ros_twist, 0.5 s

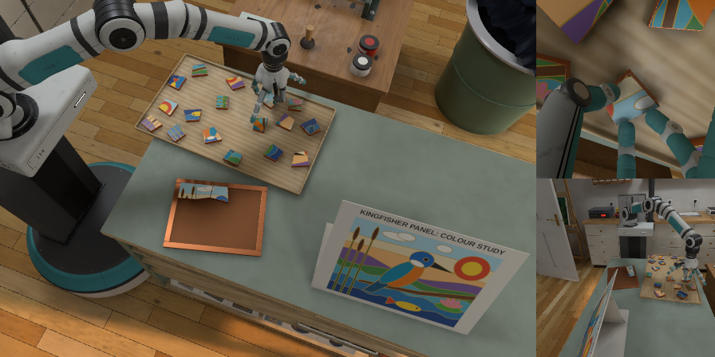R 612 455 32, 0 0 -100, -90 44 0, 35, tips 0 -22 148, 112 -36 129, 16 25 149, -14 21 149, -112 -36 129. Base. Camera 847 -332 1113, -12 42 -90, 94 35 4

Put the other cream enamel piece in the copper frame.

twist: {linear: {x: 0.001, y: -0.002, z: 0.023}, angular: {x: 0.00, y: 0.00, z: 0.00}}
gripper: {position: 0.021}
thumb: {thumb_x: 0.000, thumb_y: 0.001, thumb_z: -0.003}
index: {index_x: 0.000, index_y: 0.000, index_z: 0.000}
middle: {middle_x: 0.002, middle_y: -0.001, middle_z: 0.000}
ring: {ring_x: -0.002, ring_y: -0.002, ring_z: 0.000}
little: {little_x: 0.000, little_y: 0.000, little_z: 0.000}
cmd_vel: {linear: {x: 0.000, y: 0.000}, angular: {z: 0.000}}
